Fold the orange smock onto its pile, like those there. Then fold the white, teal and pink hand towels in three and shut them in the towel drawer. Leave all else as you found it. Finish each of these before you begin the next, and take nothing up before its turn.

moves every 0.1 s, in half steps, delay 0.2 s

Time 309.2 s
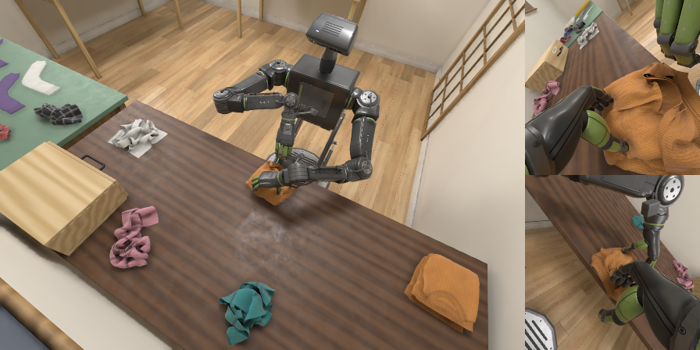C556 R539701421500600500487500401058t515511624i521584626m504583625r487584622l473584609e469668463 L518713378500600500591500459083t515503625i521404626m504405625r488410622l473408608e607685386

R469488478500496500500t500509500i500494500m500495500r500494500l500496500
R467490474500494500500t500502500i500495500m500495500r500495500l500497500
R468494472t500503500r500497500
R468498470500498500500i500497499m500499500
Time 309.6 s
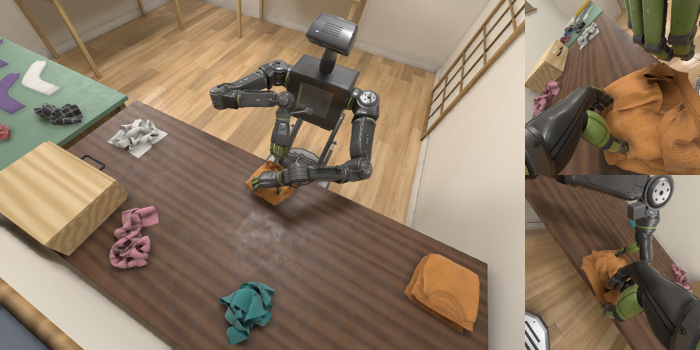C556 R533698416500600500490500401033t515522624i521570626m504570625r487571622l472573609e465666468 L518713378500600500591500459083t515503625i521404626m504405625r488410622l473408608e607685386

R470502466t501511497i500493498m500498499
R471504465t500504499i500497499m500499500e494516508
R473504466t500509498i500495499m500497499e500516503
R482502480t499495501i500503501m500501500
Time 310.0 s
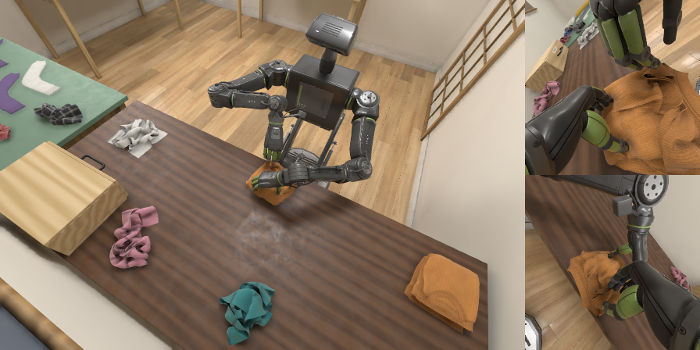C556 R526697410500600501492501400026t515526624i521566625m504568625r487568622l472570609e463668471 L518713378500600500591500459084t515503625i521404626m504405625r488410622l473408608e607685386

R495498494t500502500i500500501m499500500
R502500501t500495502i500504501
Rm500500501
hold
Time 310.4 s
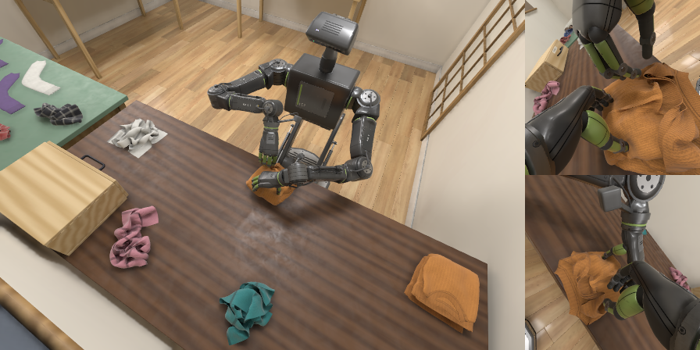C556 R521698405500600501492501400022t515529623i521565625m504567625r487568622l472570609e462670472 L518713378500600500591500459084t515503625i521404626m504405625r488410622l473408608e607685386

L502502501
hold
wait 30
R502510501
R502522501
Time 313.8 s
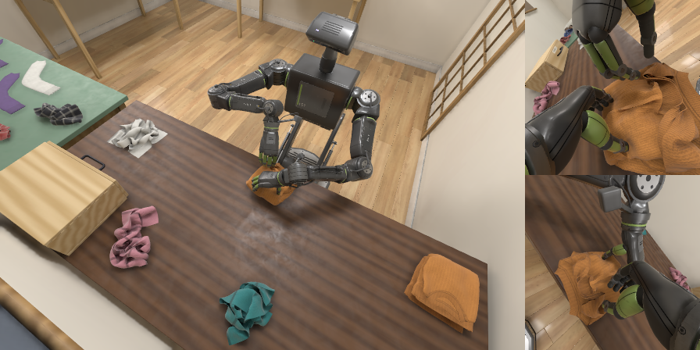C556 R522698405500600501492501400026t515526625i521567625m504567625r487568622l472570609e462670472 L518713378500600500591500459084t515503625i521404626m504405625r488410622l473408608e607685386

R502526501
R503526500
R503526500
R502524501
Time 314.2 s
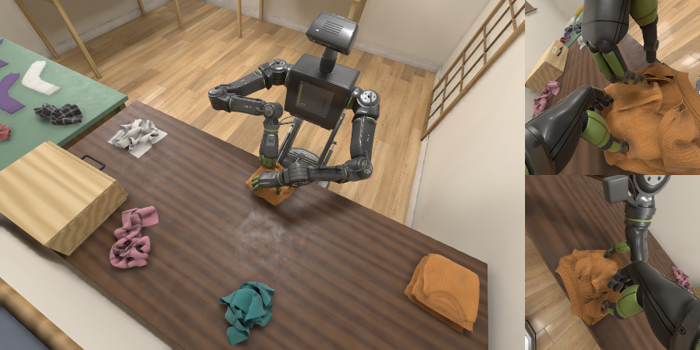C556 R522703405500600501492501400026t515526625i521567625m504567625r487568622l472570609e462673472 L518713378500600500591500459084t515503625i521404626m504405625r488410622l473408608e607685386

R502514501497498500500
hold
R502498501500500500500
hold
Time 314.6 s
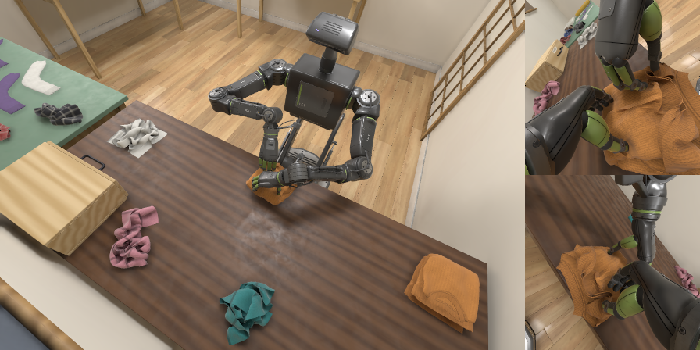C556 R522707404500600500493500400026t515526625i521567625m504567625r487568622l472570609e462675473 L518713378500600500591500459084t515503625i521404626m504405625r488410622l473408608e607685386

hold
Rt500506500i500495500m500495500r500494500l500495500
hold
Rt500506500i500495500m500495500r500494500l500495500
Rt500506500i500495500m500495500r500494500l500495500
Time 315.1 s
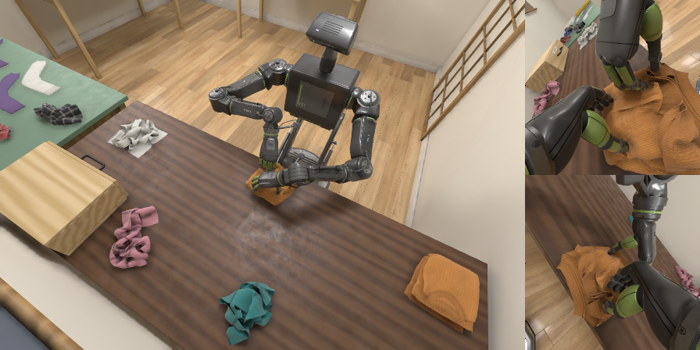C556 R522707404500600500493500400019t515530625i521564625m504564626r487564622l472567609e462675473 L518713378500600500591500459084t515503625i521404626m504405625r488410622l473408608e607685386

Rt500505500i500495500m500495500r500494500l500495500
Rt500506500i500495500m500495500r500494500l500495500
Rt500506500i500495500m500494500r500494500l500494500
Rt500506500i500495500m500494500r500494500l500494500
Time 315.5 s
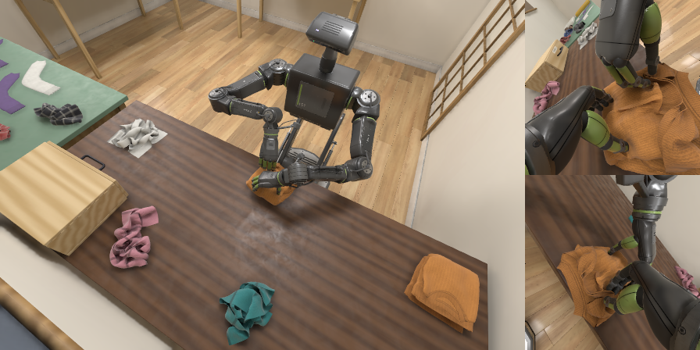C556 R522707404500600500493500400007t515536625i521558625m504558626r487557622l472561609e462675473 L518713378500600500591500459084t515503625i521404626m504405625r488410622l473408608e607685386

Rt500506500i500494500m500494500r500494500l500494500
Rt499507499i500494499m500494499r500494499l501494500
Rt499508499i500493499m500494499r500495499l501494500
Rt500505498m500498499
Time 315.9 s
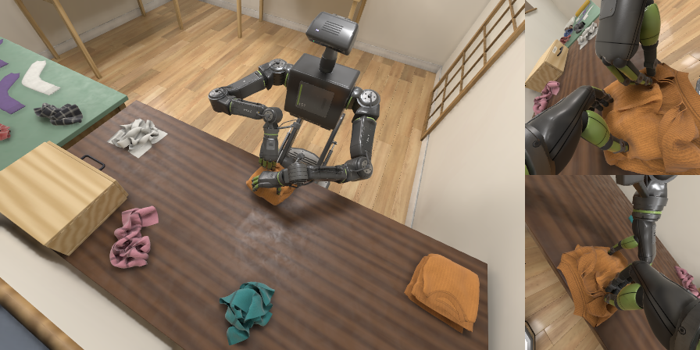C556 R522707404500600500493500400000t515539626i521555626m504553626r487551622l472555609e462675473 L518713378500600500591500459084t515503625i521404626m504405625r488410622l473408608e607685386

Rt502521492i499489496m500494497
Rt504539482i498479491m501488494
Rt507550472i497473486m501484492
Rt507548473
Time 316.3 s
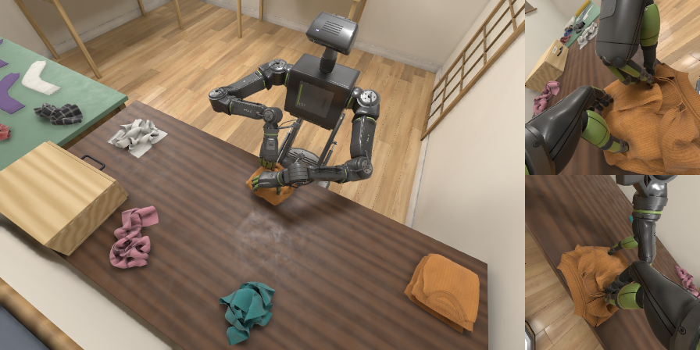C556 R522707404500600500493500400000t515540626i521552626m504552626r487547621l473549609e462675473 L518713378500600500591500459084t515503625i521404626m504405625r488410622l473408608e607685386

hold
Ri497475487
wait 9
R502494511
R502492521
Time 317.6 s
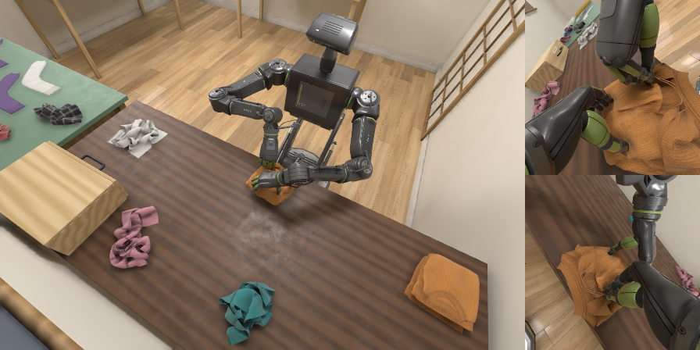C556 R522707404500600500493500400000t514544625i522551626m505553627r487547621l473549609e462675473 L518713378500600500591500459084t515503625i521404626m504405625r488410622l473408608e607685386

R503490524
R503492524
R504496525
R504500525500498500500
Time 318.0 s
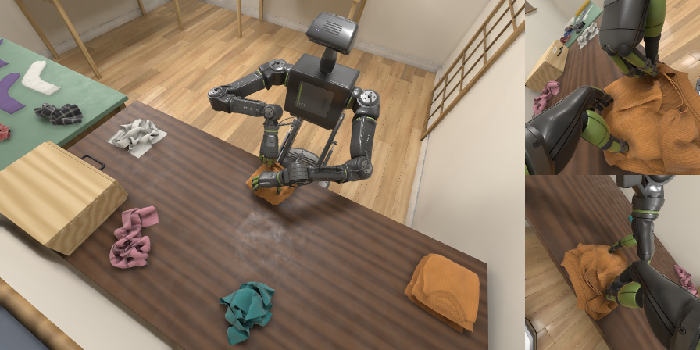C556 R522706408500600500493500400000t514544625i522551626m505553627r487547621l473549609e462675475 L518713378500600500591500459084t515503625i521404626m504405625r488410622l473408608e607685386

R504502525500496500500
R504502525500494500500
R505504523500494500500
R505506523500496500500
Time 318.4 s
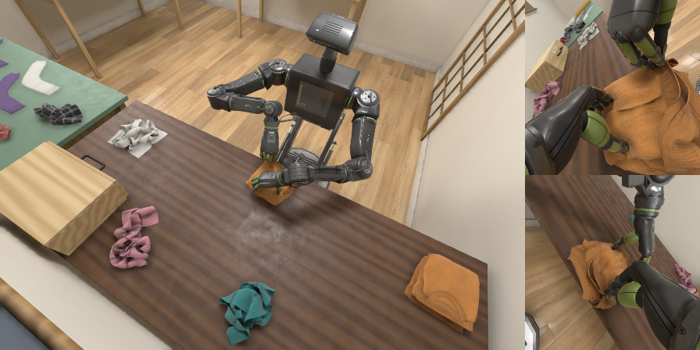C556 R523706414500600500495500400000t514544625i522550626m505553627r487547621l473549609e460675478 L518713378500600500591500459084t515503625i521404626m504405625r488410622l473408608e607685386

R505508521500494500500
R504510518502494501500
R504512518502494501500
R506512516500494500500
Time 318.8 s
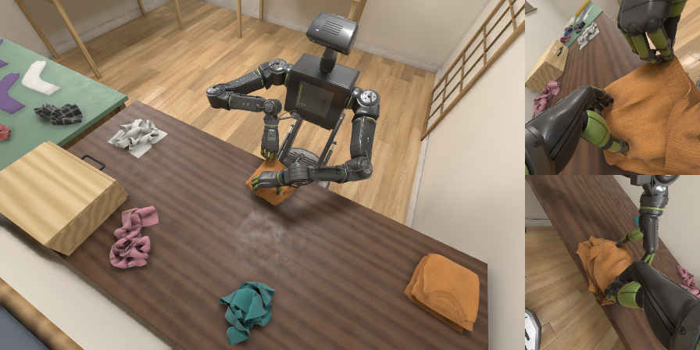C556 R524708418500600500499500400000t514544625i522550626m505553628r487547621l473549609e459676480 L518713378500600500591500459084t515503625i521404626m504405625r488410622l473408608e607685386

R506512516500494500500
R504510515500494500500
R503506510
hold
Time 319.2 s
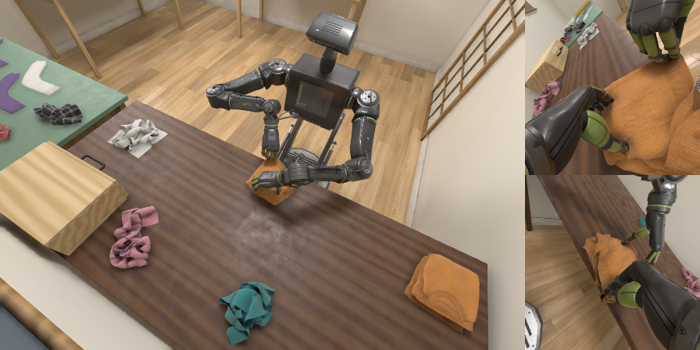C556 R524711422500600500504500400000t514544625i522551626m505553628r487547621l473549609e458678483 L518713378500600500591500458084t515503625i521404626m504405625r488410622l473408608e607685386

hold
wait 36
R502502501
R500506500
R500508500501498498500
